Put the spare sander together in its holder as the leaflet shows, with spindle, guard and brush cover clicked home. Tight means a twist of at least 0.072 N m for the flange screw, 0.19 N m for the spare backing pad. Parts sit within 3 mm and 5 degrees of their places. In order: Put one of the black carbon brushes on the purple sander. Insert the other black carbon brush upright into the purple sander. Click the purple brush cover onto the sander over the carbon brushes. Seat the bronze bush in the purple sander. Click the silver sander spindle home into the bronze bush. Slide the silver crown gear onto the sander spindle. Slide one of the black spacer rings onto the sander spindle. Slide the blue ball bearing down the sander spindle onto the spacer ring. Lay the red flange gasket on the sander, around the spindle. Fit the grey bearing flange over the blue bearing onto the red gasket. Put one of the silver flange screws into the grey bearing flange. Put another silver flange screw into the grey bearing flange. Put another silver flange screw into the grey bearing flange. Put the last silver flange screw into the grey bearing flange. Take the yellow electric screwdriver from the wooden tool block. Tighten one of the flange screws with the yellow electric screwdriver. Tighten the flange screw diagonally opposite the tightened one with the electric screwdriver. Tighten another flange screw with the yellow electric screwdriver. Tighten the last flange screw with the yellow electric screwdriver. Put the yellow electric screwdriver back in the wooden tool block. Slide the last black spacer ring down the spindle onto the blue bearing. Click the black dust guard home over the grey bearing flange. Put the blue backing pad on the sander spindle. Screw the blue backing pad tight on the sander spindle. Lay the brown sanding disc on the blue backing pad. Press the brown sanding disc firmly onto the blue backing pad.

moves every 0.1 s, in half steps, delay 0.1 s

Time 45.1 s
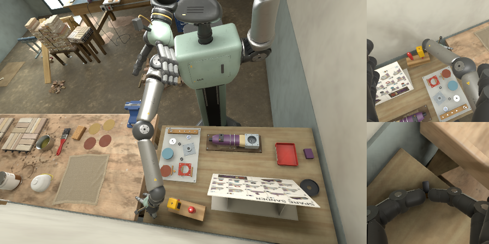C558 R390769266451585480443486581002t500488629i523592638m500508631r477587641e413672344 L453594349466561429416515553126t500576645i523426647m500426647r477426647e545575411

R503492503i500504497
R505474506501500499500
R512454513502500496500
R538444535505500490500
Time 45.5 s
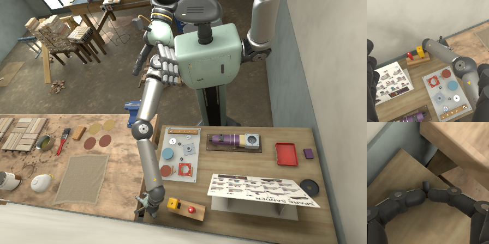C558 R390767266451585480442485581002t500488629i523594637m500508631r477589639e412671344 L453594349466561429416515553126t500576645i523426647m500426647r477426647e545575411

R563442559510502485500
R581450572516502479500
R589462578518502475500e476456509
R593470583519502471500t500503498e483448508 Le502496493
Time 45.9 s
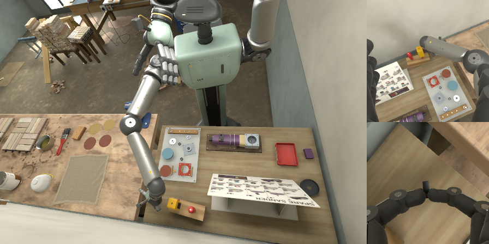C558 R402756277460591486441487580002t500488629i523594637m500508631r477590639e402660347 L453594350466561429416515553126t500576645i523426647m500426647r477426647e545575411

R592476584522504468500i500501499m500496498r500499501e488448508
R590480583524504467500r500498502e490456510
R590480583524504464500t500504498i500499500m500495498r500496503e485470511
R592482584525506463500r500495503e478492512
